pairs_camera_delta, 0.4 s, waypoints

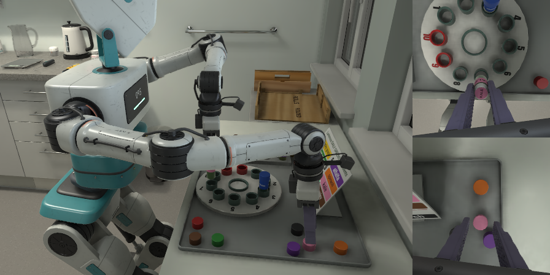R 265 237 832, 16 90 40, -31 43 -85, 46. L 14 77 1036, 1 90 44, 3 44 -90, 27. Base. Camera 642, -1 -90 -44

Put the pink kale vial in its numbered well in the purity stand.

R: position x=+0 y=+5 z=+4 | L: position x=+2 y=+10 z=+3 rotation rx=-0.1 ry=+0.0 rz=+0.1 grip=-6 | base forward=+0 left=+0 turn_left=+0.0
